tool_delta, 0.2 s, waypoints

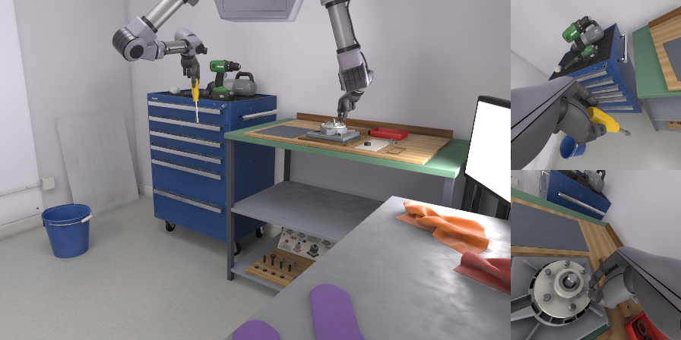R 405 296 1841, -7 100 1, -23 -3 97, 0, tips 15 38 124, 21 56 125, 5 45 65, -12 43 57, -28 39 52. L -273 156 1867, 0 100 0, -4 0 -100, 20, tips 15 -28 124, 22 -63 125, 5 -62 125, -12 -43 56, -28 -40 50. Base. Camera 1243, 0 29 96, 100 -1 0

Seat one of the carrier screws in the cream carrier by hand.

R497499500500500500500t502505499i499494498m500500500r500500500l500499501 L500500500500500500485t506462483i498522491m500516492r500500500l500500500 B500500500
